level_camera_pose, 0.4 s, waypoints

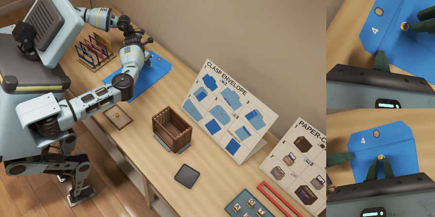R -103 1184 1202, 28 91 29, 73 -1 -68, 18. L -149 1216 1302, 38 90 -20, -48 0 -88, 0. Base. Camera 1234, -1 81 59, 100 1 0
R474796550528591529573499432018 L463804576538590480452500412000 B500500500

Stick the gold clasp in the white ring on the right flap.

R478802554528591529573500432015 L462807576537591480452500412000
